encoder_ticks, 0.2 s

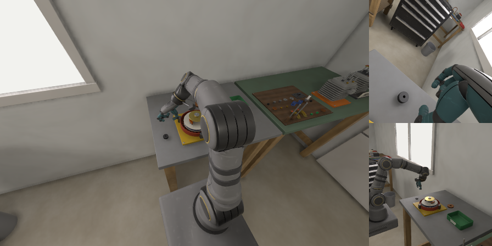R joints -2 11 -10 101 41 73 -104, 444 54 119, 0 -1 -100, 15 99 -1, 24, tips 13 14 91, 13 64 92, 5 37 62. Torso joints 463. Base. Camera 13 132 592, 62 -23 -75, -34 -94 0
2030,2178,1930,3196,2512,2877,866,24,13,14,91,13,64,92,5,37,62,463,0,0,2048

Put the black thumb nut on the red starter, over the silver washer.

1980,2247,1919,3230,2546,2838,746,24,13,14,91,13,64,92,5,37,61,463,0,0,2048
